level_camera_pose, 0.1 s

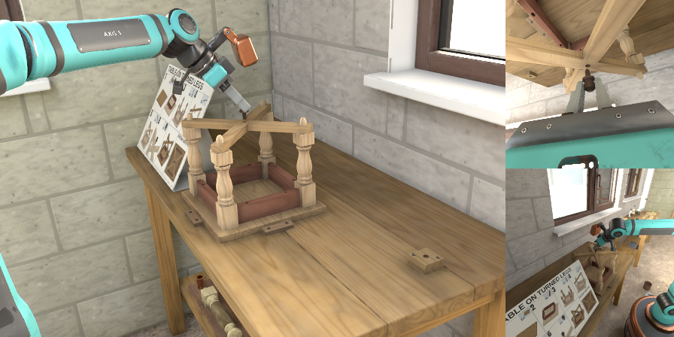R -44 305 1122, 60 79 15, -25 0 97, 20. Base. Camera 570, -3 39 92, 100 7 0
R489576531560579515475500597020 B500500500

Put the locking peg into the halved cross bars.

R488576532560579515475500597009
